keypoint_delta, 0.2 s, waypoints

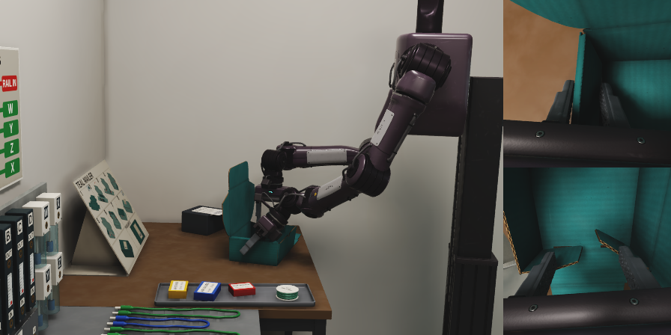R 79 508 2007, -1 100 0, -97 -1 22, 73. L -1 552 1814, -66 75 -9, 26 34 90, 30. Base. Camera 589, 0 16 99, 100 -3 0

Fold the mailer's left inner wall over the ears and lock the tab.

R499504501508499498499502500 L500498501503505514495494486 B500500500
